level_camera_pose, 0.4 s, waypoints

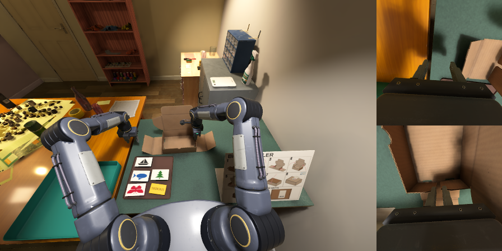R 50 705 529, 0 100 0, -8 0 100, 15. L -378 715 501, 0 100 0, 100 0 8, 55. Base. Head -6 48. Camera 780, 0 74 67, 100 0 0
R513676382500600500492500600015 L405679375500600500600500508055 B500500500 E500500

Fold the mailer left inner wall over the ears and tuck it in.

R513678382500600500492500600016 L415684376514599503599486508055 E501500
